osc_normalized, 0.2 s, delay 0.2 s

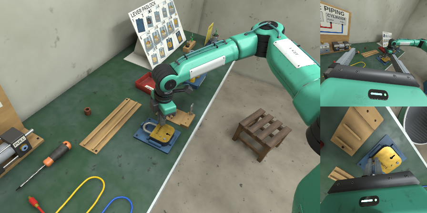R 481 -443 49, -2 0 -100, -62 78 1, 7. L 506 68 316, 42 -90 -7, -89 -43 15, 110. Base. Camera 410 115 675, 10 -71 -70, -98 -21 7

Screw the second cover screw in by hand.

[0.000, 0.000, 0.000, -0.016, 0.004, -0.628, 1.00, 0.000, 0.000, 0.000, 0.000, 0.000, 0.000, -1.00, 0.000, 0.000, 0.000]
